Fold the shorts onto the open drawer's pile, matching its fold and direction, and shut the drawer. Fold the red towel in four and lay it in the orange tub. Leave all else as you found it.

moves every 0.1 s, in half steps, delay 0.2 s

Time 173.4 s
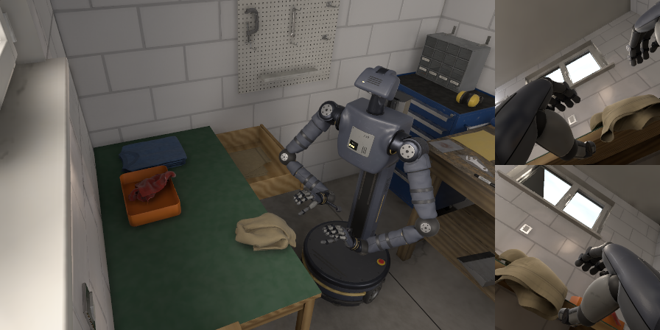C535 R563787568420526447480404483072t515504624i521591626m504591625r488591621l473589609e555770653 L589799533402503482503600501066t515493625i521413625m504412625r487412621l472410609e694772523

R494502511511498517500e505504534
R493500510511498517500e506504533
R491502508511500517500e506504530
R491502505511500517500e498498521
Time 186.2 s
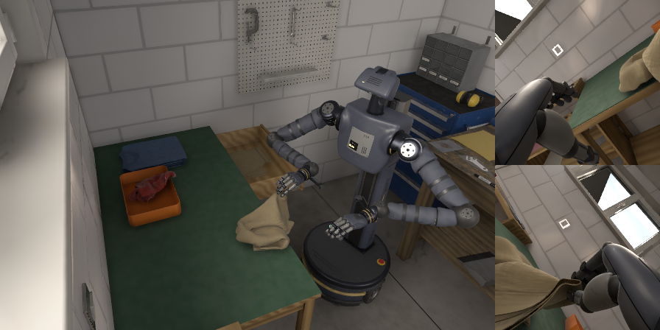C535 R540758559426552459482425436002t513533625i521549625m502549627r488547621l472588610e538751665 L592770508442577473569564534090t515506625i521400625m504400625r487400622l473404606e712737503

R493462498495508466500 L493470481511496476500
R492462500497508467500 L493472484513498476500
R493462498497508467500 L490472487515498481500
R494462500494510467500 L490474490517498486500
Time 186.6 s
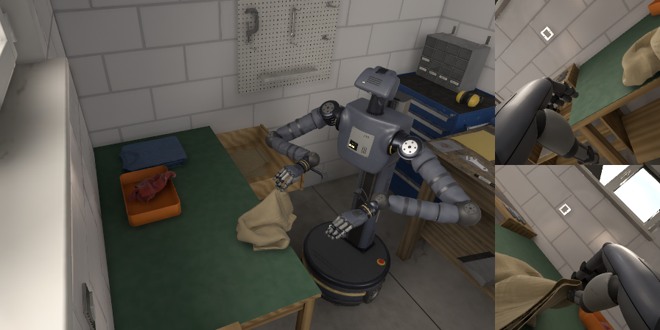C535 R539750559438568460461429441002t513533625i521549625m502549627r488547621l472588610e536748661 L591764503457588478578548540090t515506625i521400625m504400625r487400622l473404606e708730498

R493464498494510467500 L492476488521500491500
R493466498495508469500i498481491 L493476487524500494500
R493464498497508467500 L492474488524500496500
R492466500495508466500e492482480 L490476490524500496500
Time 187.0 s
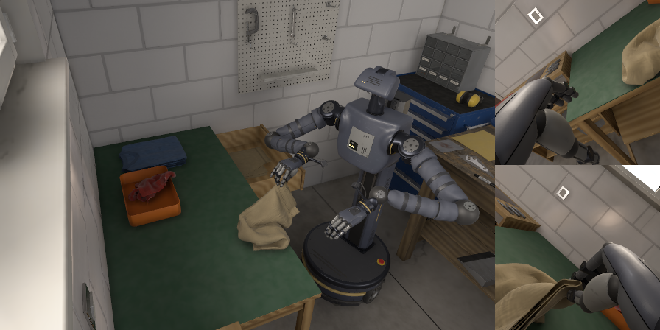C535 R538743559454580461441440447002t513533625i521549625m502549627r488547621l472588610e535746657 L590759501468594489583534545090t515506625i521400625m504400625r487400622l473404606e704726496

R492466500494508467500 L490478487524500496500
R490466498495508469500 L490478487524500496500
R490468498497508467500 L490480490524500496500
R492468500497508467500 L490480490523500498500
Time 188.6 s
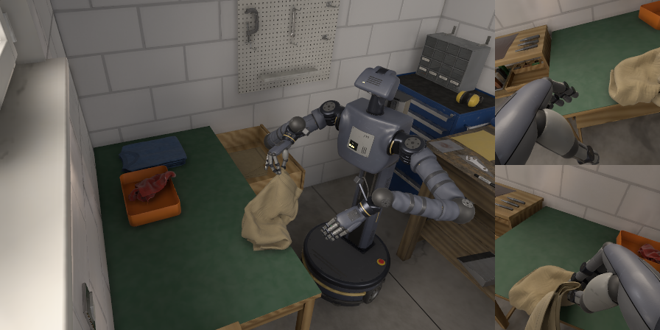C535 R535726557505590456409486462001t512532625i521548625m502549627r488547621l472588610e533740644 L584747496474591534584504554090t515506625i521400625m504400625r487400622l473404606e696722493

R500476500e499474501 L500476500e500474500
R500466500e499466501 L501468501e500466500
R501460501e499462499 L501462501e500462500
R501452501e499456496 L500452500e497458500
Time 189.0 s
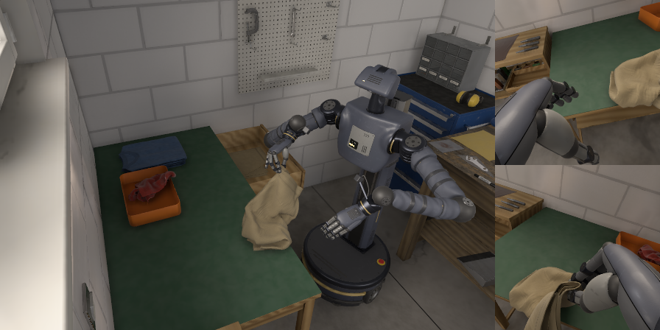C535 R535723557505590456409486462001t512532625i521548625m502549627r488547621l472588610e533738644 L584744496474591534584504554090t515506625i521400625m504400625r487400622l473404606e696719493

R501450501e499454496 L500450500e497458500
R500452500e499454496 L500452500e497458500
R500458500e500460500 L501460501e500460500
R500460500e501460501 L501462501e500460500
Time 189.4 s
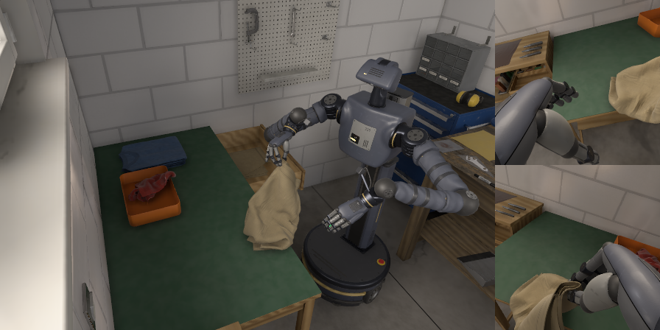C535 R535713558504590456409486462001t512532625i521548625m502549627r488547621l472588610e533729644 L584735496474591534584504554090t515506625i521400625m504400625r487400622l473404606e696711492

R501456501e500456500 L500456500e500456500
R500456503e500456500 L500456500e500456500
R500456503e500458500 L501458501e500458500
R500456500e499456499 L501458501e500458500
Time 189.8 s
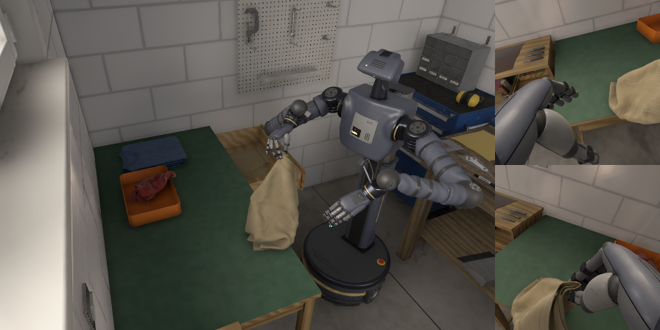C535 R535704557505590456409486462001t512532625i521548625m502549627r488547621l472588610e533720644 L584725496474591534584504554090t515506625i521400625m504400625r487400622l473404606e696702492

R500460500e500460500 L500460500e500460500
R501458501e500460500 L500460500e500460500
R501458501e500458500 L500460500e500460500
R501454501e499456499 L501456501e500458500
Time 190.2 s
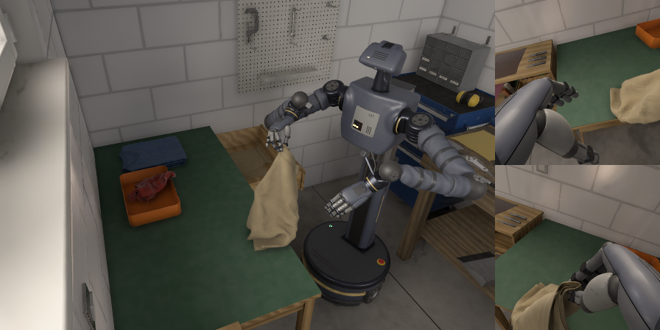C535 R535695557505590456409486462001t512532625i521548625m502549627r488547621l472588610e533711644 L584717496474591534584504554090t515506625i521400625m504400625r487400622l473404606e696693492

R500458500e500458500 L501458501e500460500
R500456500e500458500 L501458501e500458500
R501460501e500460500 L499460501e500458500
R500462503e500462500 L500462500e500460500
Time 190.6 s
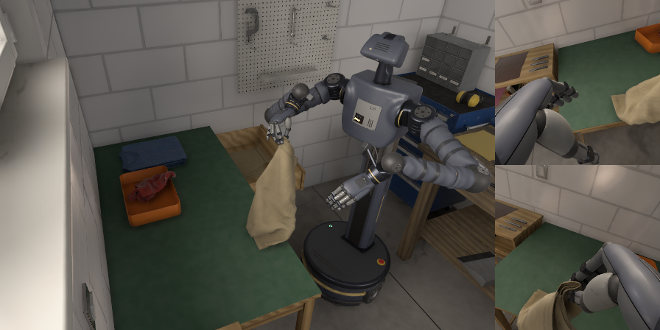C535 R535686557504590456409486462001t512532625i521548625m502549627r488547621l472588610e533702644 L584708496474591534584504554090t515506625i521400625m504400625r487400622l473404606e696684492

R500460503e500462500 L500462500e500462500
R500458500e500458500 L501460501e500462500
R500456500e500456497 L501456501e500458500
R501458501e500460500 L501460501e500460500
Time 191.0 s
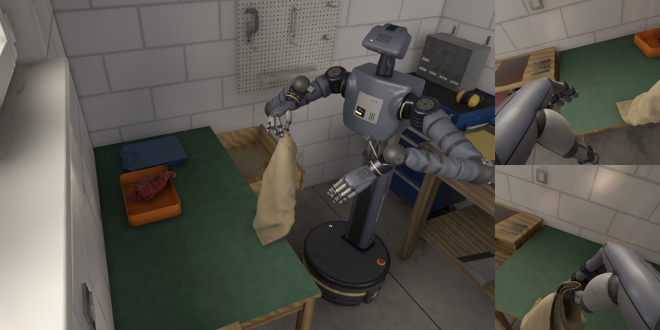C535 R535678558505590456409486462001t512532625i521548625m502549627r488547621l472588610e533694644 L584700496474591534584504554090t515506625i521400625m504400625r487400622l473404606e696676492

R501458501e500458500 L500460500e500460500
R501456501e500458500 L500458500e500458500
R500456500e500456500 L500456500e500456500
R501462501e501460501 L501462501e501458501
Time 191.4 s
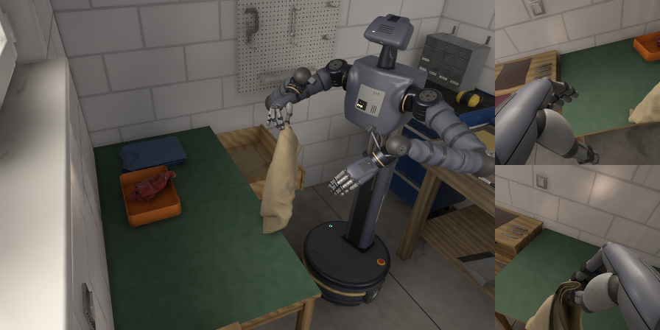C535 R535670557505590456409486462001t512532625i521548625m502549627r488547621l472588610e533685644 L584691496474591534584504554090t515506625i521400625m504400625r487400622l473404606e696667492

R501470501e503466506 L501472501e501462501
R501480501e501478504 L501482501e501474501
R500488500 L500490500
R500496500
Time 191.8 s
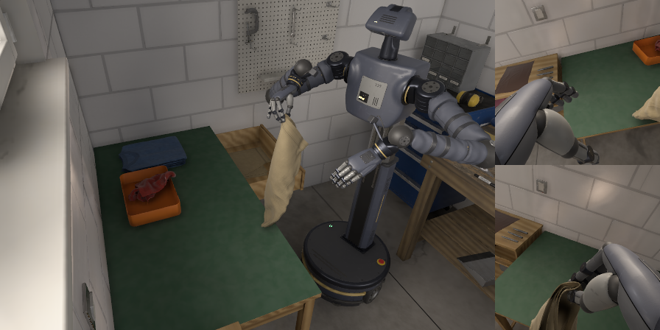C535 R535662558504590456409486462001t512532625i521548625m502549627r488547621l472588610e533677644 L584683496474591534584504554090t515506625i521400625m504400625r487400622l473404606e696658493

hold
hold
L501498501
hold
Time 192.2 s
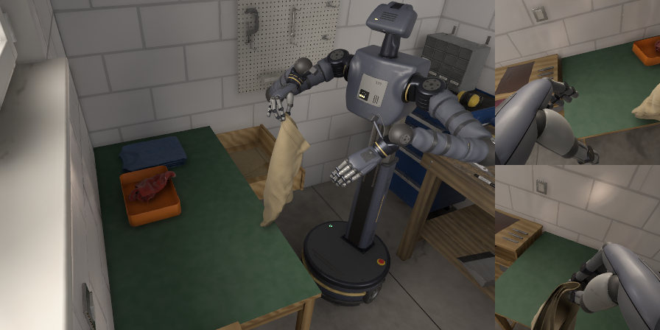C535 R535661557505590456409486462001t512532625i521548625m502549627r488547621l472588610e533675644 L584682496474591534584504554090t515506625i521400625m504400625r487400622l473404606e696657493

hold
hold
hold
hold
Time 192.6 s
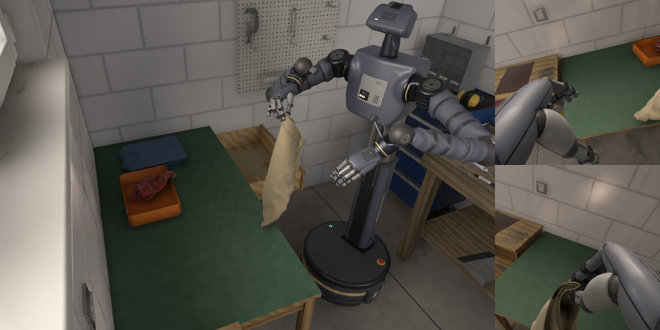C535 R535661558504590456409486462001t512532625i521548625m502549627r488547621l472588610e533675644 L584682496474591534584504554090t515506625i521400625m504400625r487400622l473404606e696657493

hold
hold
hold
hold
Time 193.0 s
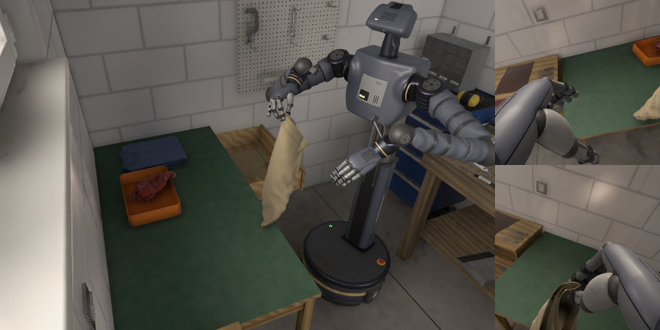C535 R535661557505590456409486462001t512532625i521548625m502549627r488547621l472588610e533675644 L584682496474591534584504554090t515506625i521400625m504400625r487400622l473404606e696657493

hold
hold
hold
hold
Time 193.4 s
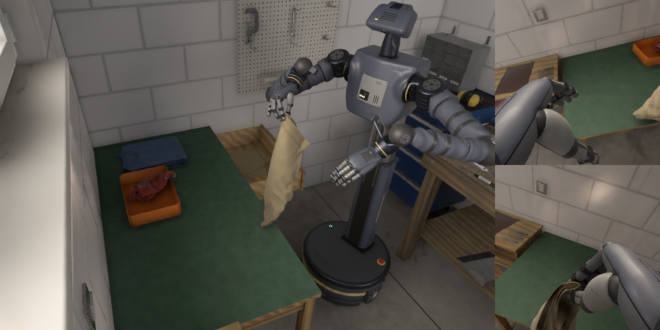C535 R535661557504590456409486462001t512532625i521548625m502549627r488547621l472588610e533675644 L584682496474591534584504554090t515506625i521400625m504400625r487400622l473404606e696657493

hold
hold
hold
hold
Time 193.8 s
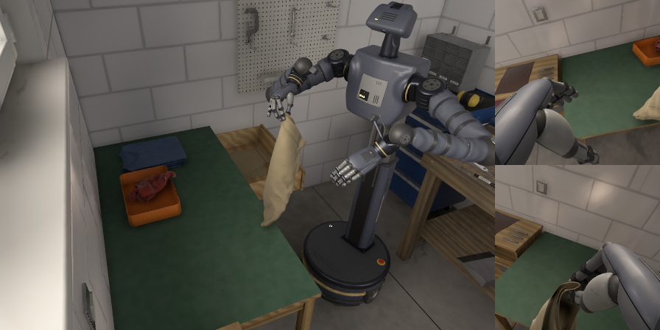C535 R535661557504590456409486462001t512532625i521548625m502549627r488547621l472588610e533675644 L584682496474591534584504554090t515506625i521400625m504400625r487400622l473404606e696657493

hold
hold
hold
hold
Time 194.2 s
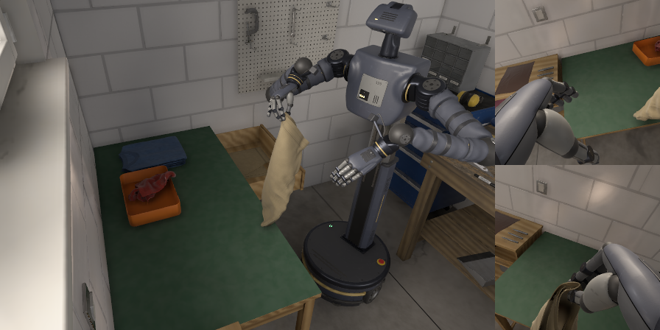C535 R535661557505590456409486462001t512532625i521548625m502549627r488547621l472588610e533675644 L584682496474591534584504554090t515506625i521400625m504400625r487400622l473404606e696657493

hold
hold
hold
hold
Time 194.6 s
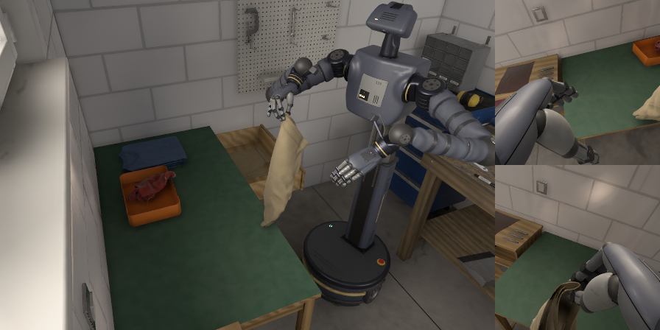C535 R535661557504590456409486462001t512532625i521548625m502549627r488547621l472588610e533675644 L584682496474591534584504554090t515506625i521400625m504400625r487400622l473404606e696657493

hold
hold
hold
hold
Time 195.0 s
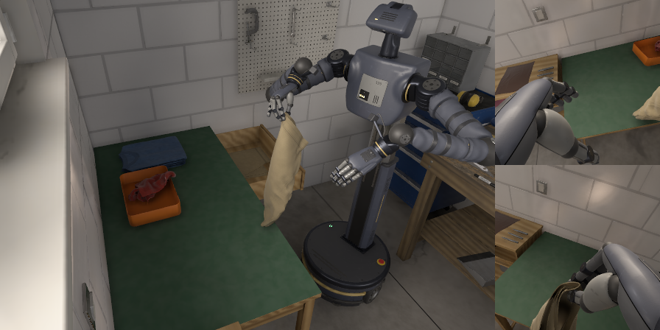C535 R535661557504590456409486462001t512532625i521548625m502549627r488547621l472588610e533675644 L584682496474591534584504554090t515506625i521400625m504400625r487400622l473404606e696657493

hold
hold
hold
hold
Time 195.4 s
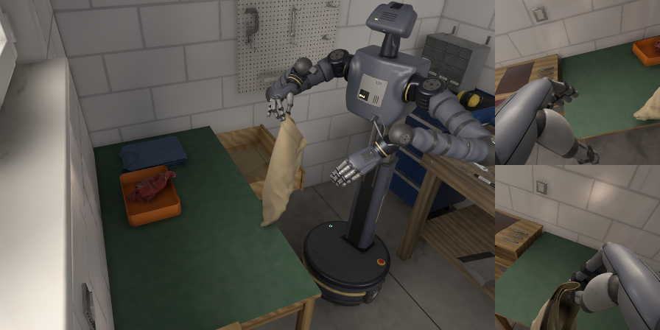C535 R535661557504590456409486462001t512532625i521548625m502549627r488547621l472588610e533675644 L584682496474591534584504554090t515506625i521400625m504400625r487400622l473404606e696657493

hold
hold
hold
hold
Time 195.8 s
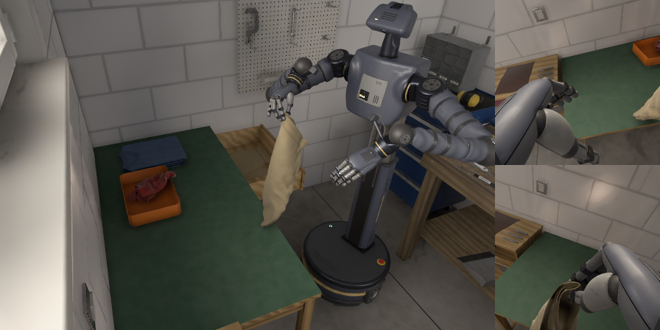C535 R535661557504590456409486462001t512532625i521548625m502549627r488547621l472588610e533675644 L584682496474591534584504554090t515506625i521400625m504400625r487400622l473404606e696657493

hold
hold
hold
hold
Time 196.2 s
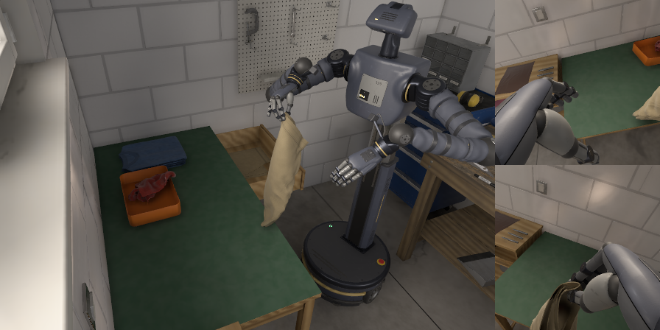C535 R535661557504590456409486462001t512532625i521548625m502549627r488547621l472588610e533675644 L584682496474591534584504554090t515506625i521400625m504400625r487400622l473404606e696657493

hold
hold
hold
hold
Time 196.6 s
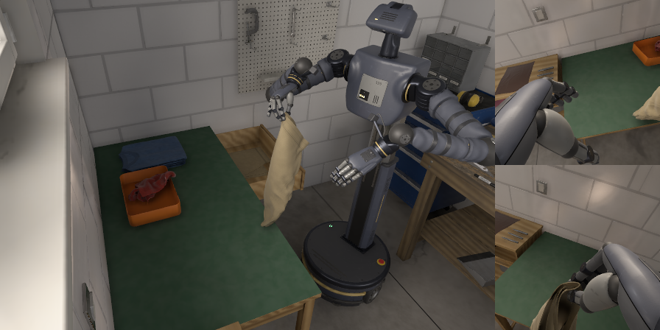C535 R535661557504590456409486462001t512532625i521548625m502549627r488547621l472588610e533675644 L584682496474591534584504554090t515506625i521400625m504400625r487400622l473404606e696657493

hold
hold
hold
hold
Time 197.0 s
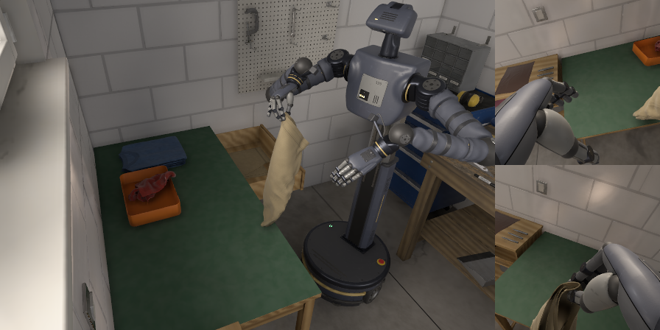C535 R535661557504590456409486462001t512532625i521548625m502549627r488547621l472588610e533675644 L584682496474591534584504554090t515506625i521400625m504400625r487400622l473404606e696657493

hold
hold
hold
hold
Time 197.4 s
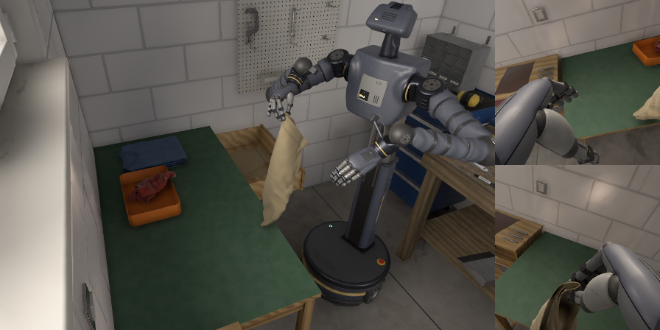C535 R535661557505590456409486462001t512532625i521548625m502549627r488547621l472588610e533675644 L584682496474591534584504554090t515506625i521400625m504400625r487400622l473404606e696657493

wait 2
R503498503501504499500 L500500503500502500500t500506499i500495499m500494500r500494500l500494497
R504498504501506499500 L500500506503502500500t500507499i500494499m500493500
R507500507504508499500e496490496 L500500508504504502500r500494500l499493497
R510500510506512497500e493480496 L500502511506506503500l499496498
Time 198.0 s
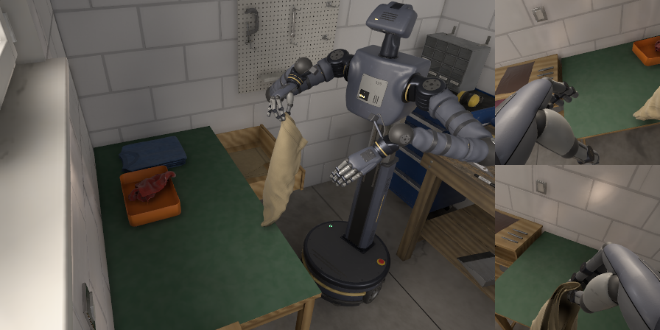C535 R535661558504590456408486463001t512532625i521548625m502549627r488547621l472588610e533675644 L584682496475591534584504553092t515507624i521399625m504399626r487399622l473403606e696657493

R512500513506518497500e490470493 L500502514507508504500
R514500515507520496500e489466491 L498502516508510503500
R515500516510520496500e488464490 L497502517508510503500
R517500515510518496500e482440498 L497502517508510503500
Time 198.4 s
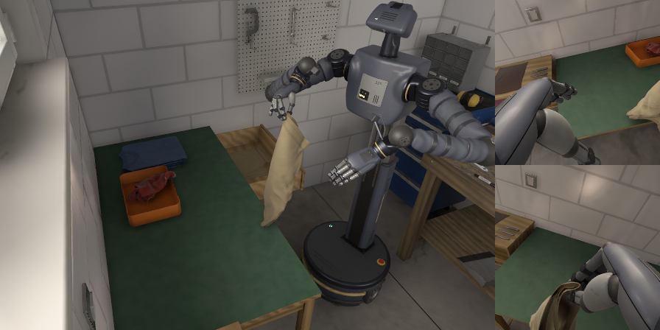C535 R537661560502591459405489471001t512532625i521548625m502549627r488547621l472588610e532672643 L584682499474589539587503550096t515512623i521394624m504394625r487393622l472396602e697657493

R517502515509520495500e474414513 L498504518508510503500
R515502516509520495500e475402518 L498502518510508505500
R514500517509520495500e486404508 L497502520510508505500
R515500516510520496500e490416504 L498502518508510503500
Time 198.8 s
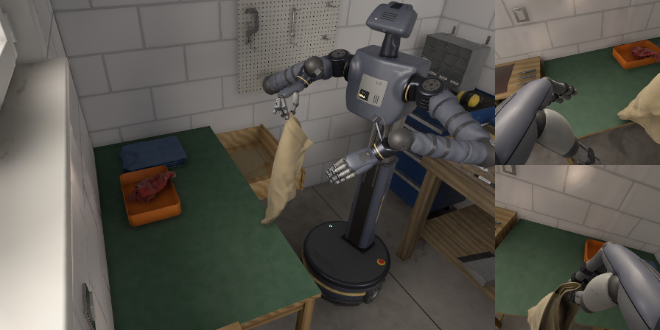C535 R540662563499594465401493484001t511532625i521548625m502550627r488547621l472588610e528659643 L583683503476585546590502543096t515512623i521394624m504394625r487393622l472396602e696658493

R514500515510520496500e497420497 L498502518508510503500e497504500
R515502513509520495500e503426494 L497504517510510505500e496510501
R515502513509522495500e506428492 L497504517510510505500
R514500515507522496500e509438489 L497502520508510503500
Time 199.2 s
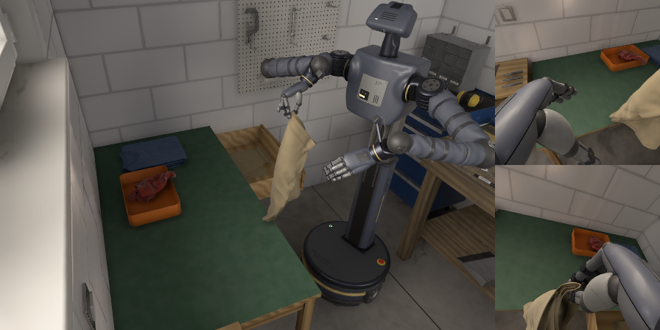C535 R542663566496596471400496499001t511533625i521548625m502550627r488547621l472588610e526641644 L583683507477582553593502537096t515512623i521394624m504394625r487393622l472396602e695660493

R515500516509520497500e510440490 L497502520508510503500
R515502516510520496500e512446489 L498504518510510505500
R514500515509520495500e515452486 L498504518510510505500
R514500515509520495500e513460488 L497502517508508503500
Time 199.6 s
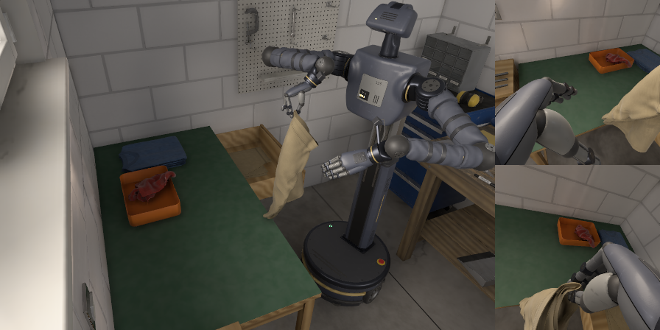C535 R545664570495597477401498514001t511533625i521548625m502550627r488547621l472588610e528627642 L582684511479577560595502530096t515512623i521394624m504394625r487393622l472396602e694662493

R512500513507516496500e513466488 L498502516506508503500
R510500510507514496500e512470489 L498502513506508503500
R507500507506510497500e510478490 L498502510504506502500
R505500506504508499500e509480495 L498502507504502502500
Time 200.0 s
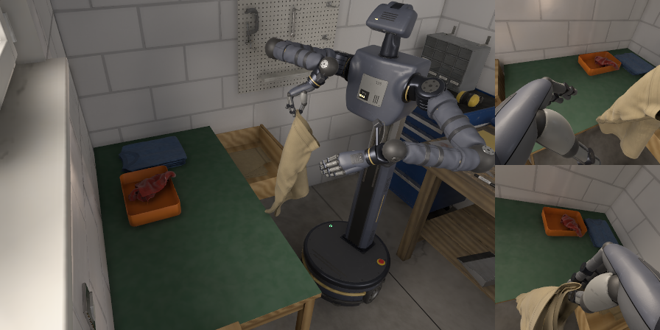C535 R548664573495599484404500528001t511533625i521548625m502550627r488547621l472588610e531618640 L581684515481573566597503524096t515512623i521394624m504394625r487393622l472396602e693665494

hold
hold
L501498501
hold
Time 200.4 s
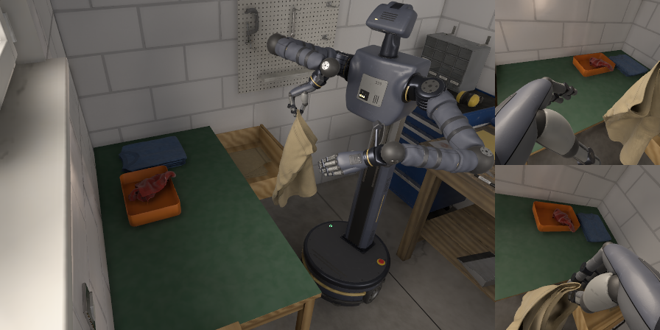C535 R549665574495599487406500534001t511533625i521548625m502550627r488547621l472588610e532614638 L581685516482571569598504522096t515512623i521394624m504394625r487393622l472396602e692666494

hold
hold
hold
hold
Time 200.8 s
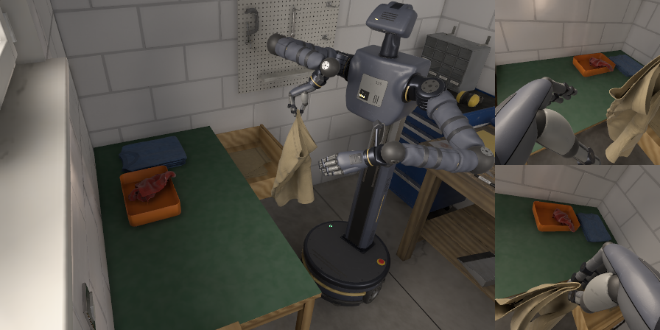C535 R549664574495599487406500534001t511533625i521548625m502550627r488547621l472588610e532614638 L581685516482571569597504522096t515512623i521394624m504394625r487393622l472396602e692666494

hold
hold
hold
hold
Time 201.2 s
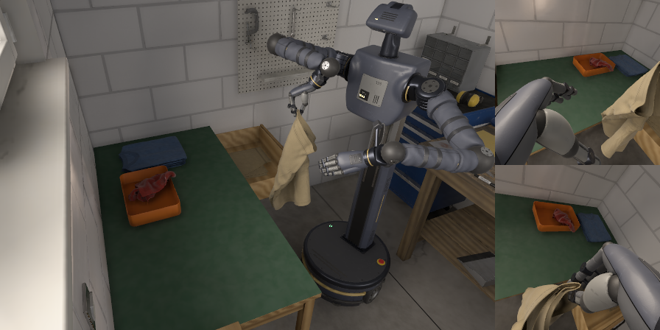C535 R549664574495599487406500534001t511533625i521548625m502550627r488547621l472588610e532614638 L581685516482571569597504522096t515512623i521394624m504394625r487393622l472396602e692666494

hold
hold
hold
hold
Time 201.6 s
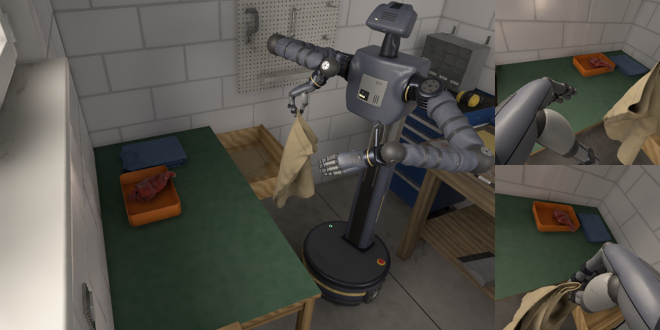C535 R549664574495599487406500534001t511533625i521548625m502550627r488547621l472588610e532614638 L581685516482571568597504522096t515512623i521394624m504394625r487393622l472396602e692666494

hold
hold
hold
hold
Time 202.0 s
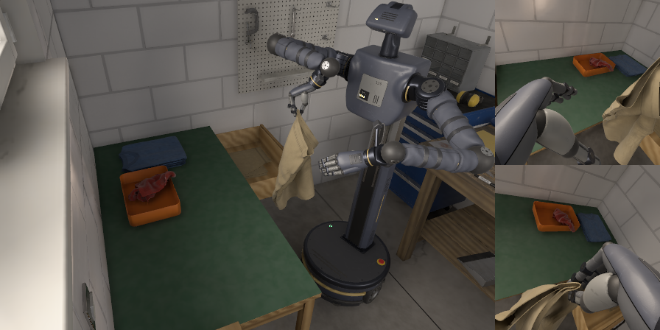C535 R549664574495599487406500534001t511533625i521548625m502550627r488547621l472588610e532614638 L581685516482571568597504522096t515512623i521394624m504394625r487393622l472396602e692666494

hold
hold
hold
hold
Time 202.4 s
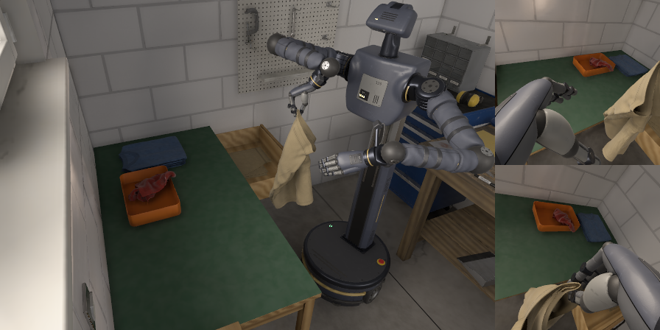C535 R549664574495599487406500534001t511533625i521548625m502550627r488547621l472588610e532614638 L581685516482571569597504522096t515512623i521394624m504394625r487393622l472396602e692666494

hold
hold
hold
hold
